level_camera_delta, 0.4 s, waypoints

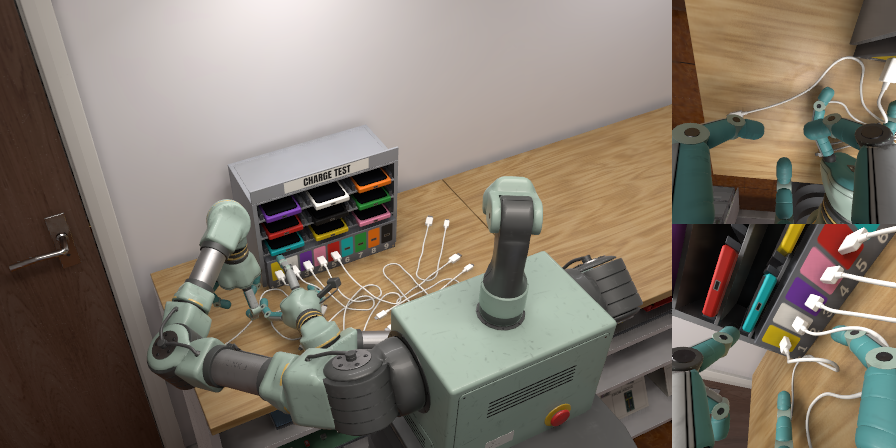R -154 1192 1167, -38 20 90, 9 98 -18, 111, tips 0 -63 146, 57 33 146, -54 31 147. L -237 1166 1079, 1 100 0, 46 0 89, 47, tips 0 32 132, 28 -16 132, -27 -16 133. Base. Camera 1253, -2 66 75, 100 3 0

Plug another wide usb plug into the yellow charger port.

R560458440481480496512t500499500i515507495m498501500 L531506512500452501501t500500500i500500500m500500500 B500500500
